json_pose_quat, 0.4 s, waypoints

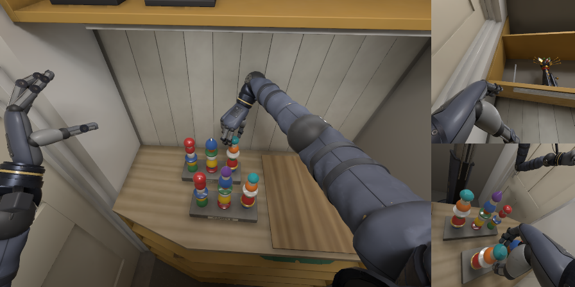R 619 -220 243, 0 0 -100, -50 87 0, 42, tips 15 18 125, 23 75 125, 6 75 126, -10 40 66, -21 39 59. L 517 183 554, 72 -69 -3, -41 -39 -82, 96, tips 15 12 123, 21 -106 124, 4 -106 125, -13 -107 122, -28 -104 102. Camera 127 -20 788, 66 -17 -73, -25 -97 0
{"right": {"position": [0.619, -0.220, 0.243], "rotation": [0.001, -0.257, 0.966, 0.002], "gripper": 0.042, "thumb": [0.015, 0.018, 0.125], "index": [0.023, 0.075, 0.125], "middle": [0.006, 0.075, 0.126], "ring": [-0.010, 0.040, 0.066], "little": [-0.021, 0.039, 0.059]}, "left": {"position": [0.517, 0.183, 0.554], "rotation": [0.072, -0.466, 0.547, -0.691], "gripper": 0.096, "thumb": [0.015, 0.012, 0.123], "index": [0.021, -0.106, 0.124], "middle": [0.004, -0.106, 0.125], "ring": [-0.013, -0.107, 0.122], "little": [-0.028, -0.104, 0.102]}}

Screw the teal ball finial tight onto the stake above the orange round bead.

{"right": {"position": [0.619, -0.222, 0.243], "rotation": [-0.002, -0.284, 0.959, 0.000], "gripper": 0.043, "thumb": [0.014, 0.018, 0.125], "index": [0.023, 0.074, 0.125], "ring": [-0.010, 0.040, 0.065]}, "left": {"rotation": [0.072, -0.466, 0.548, -0.691]}}
